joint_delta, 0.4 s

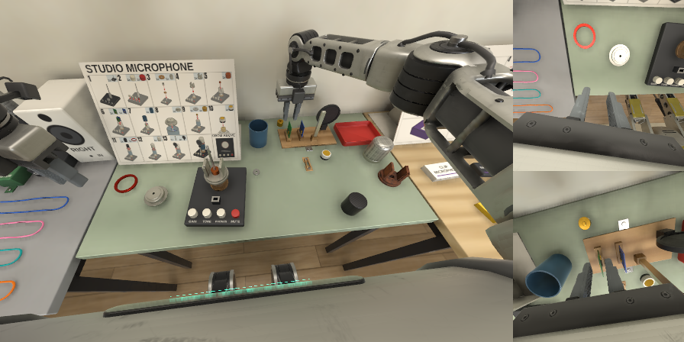R joints 86 18 -98 46 -86 82 -152, 598 -178 94, -1 0 -100, 0 -100 0, 24. L joints 109 84 -102 125 95 -94 27, 330 340 192, 0 0 -100, -26 -97 0, 30. Torso joints 373. Base. Head -6 55. Camera 112 -8 476, 57 -6 -82, -10 -99 0

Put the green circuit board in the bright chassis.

R489495498489497489495500 L499498500499499500500500 B500500500
